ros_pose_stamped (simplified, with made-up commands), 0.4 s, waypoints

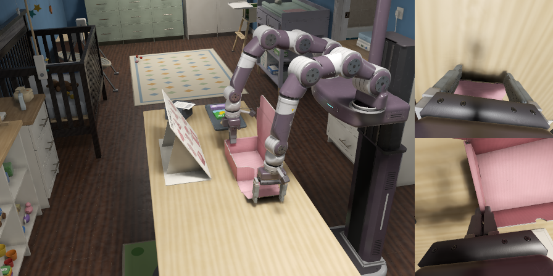R 512 -116 72, 0 -1 -100, 0 100 -1, 9. L 468 286 27, 10 1 -99, 99 1 11, 94. Base. Camera 875 1510 961, -13 -88 -47, -98 17 -4
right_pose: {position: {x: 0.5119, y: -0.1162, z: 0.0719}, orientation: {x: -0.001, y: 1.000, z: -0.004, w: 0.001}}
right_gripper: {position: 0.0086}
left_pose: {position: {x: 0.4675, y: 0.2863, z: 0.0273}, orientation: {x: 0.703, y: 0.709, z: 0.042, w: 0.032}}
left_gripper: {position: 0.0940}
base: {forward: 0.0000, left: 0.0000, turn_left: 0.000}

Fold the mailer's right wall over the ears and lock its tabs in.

right_pose: {position: {x: 0.5107, y: -0.1153, z: 0.0636}, orientation: {x: 0.000, y: 1.000, z: -0.001, w: -0.001}}
right_gripper: {position: 0.0000}
left_pose: {position: {x: 0.4734, y: 0.2602, z: 0.0642}, orientation: {x: 0.665, y: 0.747, z: 0.015, w: 0.013}}
base: {forward: 0.0000, left: -0.0002, turn_left: -0.001}
